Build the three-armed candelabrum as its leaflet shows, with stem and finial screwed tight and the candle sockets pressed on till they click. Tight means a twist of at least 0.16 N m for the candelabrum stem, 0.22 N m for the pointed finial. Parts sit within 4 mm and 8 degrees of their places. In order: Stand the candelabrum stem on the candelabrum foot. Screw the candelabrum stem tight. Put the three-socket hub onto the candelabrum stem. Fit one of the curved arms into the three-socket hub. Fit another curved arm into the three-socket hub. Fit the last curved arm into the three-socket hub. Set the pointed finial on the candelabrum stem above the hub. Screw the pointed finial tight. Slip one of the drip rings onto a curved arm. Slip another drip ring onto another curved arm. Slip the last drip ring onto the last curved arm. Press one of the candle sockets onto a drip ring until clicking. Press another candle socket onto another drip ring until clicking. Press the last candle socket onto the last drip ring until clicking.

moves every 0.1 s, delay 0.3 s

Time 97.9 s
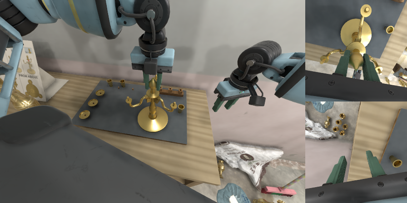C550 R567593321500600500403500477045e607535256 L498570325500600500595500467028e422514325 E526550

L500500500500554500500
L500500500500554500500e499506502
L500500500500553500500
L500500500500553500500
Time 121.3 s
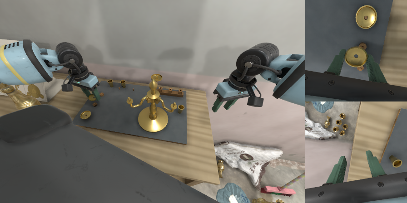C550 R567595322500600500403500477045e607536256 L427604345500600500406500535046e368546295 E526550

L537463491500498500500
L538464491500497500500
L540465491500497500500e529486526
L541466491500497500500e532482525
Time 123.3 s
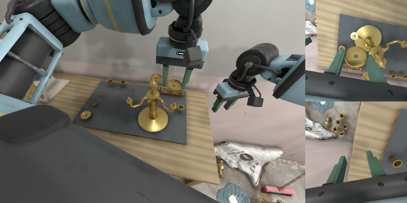C550 R567595322500600500403500477045e607536256 L516566318499600500402499520046e441523329 E526550

hold
L500500501
hold
L500500500
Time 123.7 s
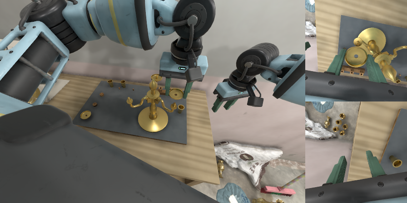C550 R567595322500600500403500477045e607536256 L517570317500600500402500520046e442525330 E526550

L499501496
L499502492
L499503489
L498504487
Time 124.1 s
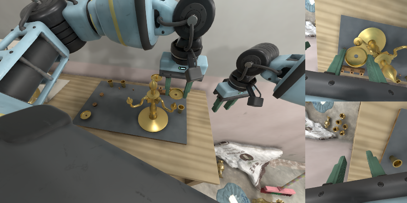C550 R567595322500600500403500477045e607536256 L517570317500600500402500520046e442525330 E526550

L498506491
L499507496
L500508499e500500500
L500508500
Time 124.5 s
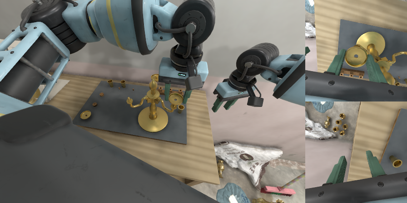C550 R567595322500600500403500477045e607536256 L517572313500600500402500521046e442525330 E526550

L499509501
L499510501
L500508500
L500505500
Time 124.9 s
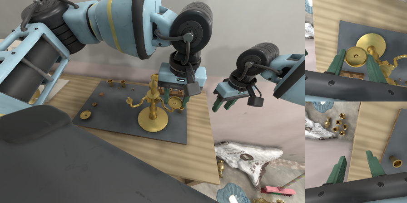C550 R567595322500600500403500477045e607536256 L516575312500600500402500520046e442526330 E526550

hold
hold
hold
L500502500500500500512
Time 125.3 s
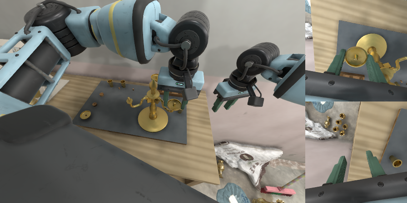C550 R567595322500600500403500477045e607536256 L516578312500600500402500520046e442527330 E526550

hold
hold
hold
L500496500
L499491500
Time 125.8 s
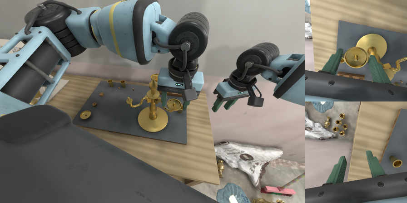C550 R567595322500600500403500477045e607536256 L516579312500600500402500520058e442528330 E526550

L493484500
L484477499
L473476499
L460481500
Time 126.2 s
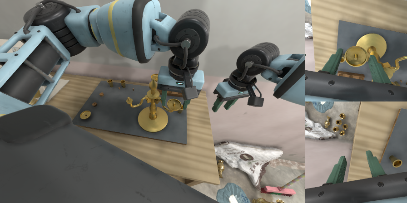C550 R567595322500600500403500477045e607536256 L516577312500600500402500520058e442527330 E526550

L452489502e451497494
L448495503
L448500504500500501504
L448503505
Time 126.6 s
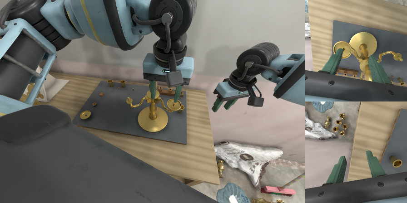C550 R567595322500600500403500477045e607536256 L505568312500600500402500521058e430524329 E526550

L449505506
L449507508
L449509509e449515474
L450511509e451514468
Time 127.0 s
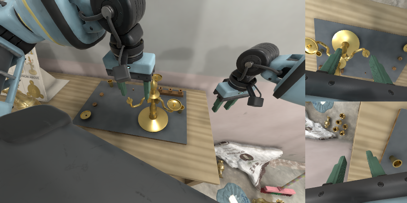C550 R567595322500600500403500477045e607536256 L482567313500600501402500520062e408526325 E526550

L451514510
L451516511
L453519511
L455521511
